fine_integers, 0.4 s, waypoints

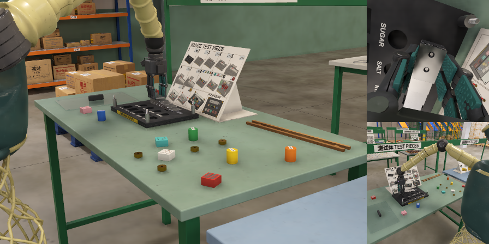R 829 184 67, 0 1 -100, 99 -15 0, 39. Base. Camera -268 -1333 466, 61 75 -27, 77 -64 -3
82895,18436,6668,-23723,-20436,-114,3938,0,0,0

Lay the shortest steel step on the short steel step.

82904,18383,6045,-23724,-20434,-113,2953,15,1,1
